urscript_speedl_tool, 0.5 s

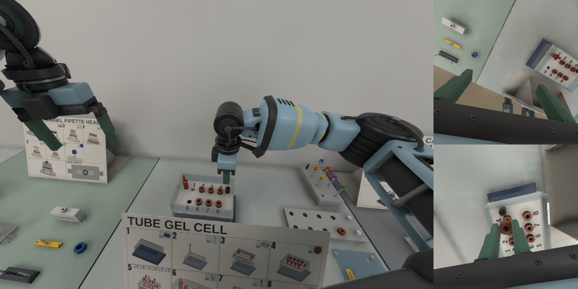R 32 370 315, 1 100 0, -11 0 -99, 21. L -302 192 267, 0 100 0, 99 0 17, 110. Base. Camera 1405, 0 60 80, 100 0 0

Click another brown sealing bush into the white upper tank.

speedl(in_tool([-0.217, -0.001, 0.078, 0.00, 0.00, 0.00]), a=5) # right
rq_move(255) # right
speedl(in_tool([0.000, 0.000, 0.000, 0.00, 0.00, 0.00]), a=5) # left
rq_move(0) # left
set_base([0.000, 0.000, 0.000])
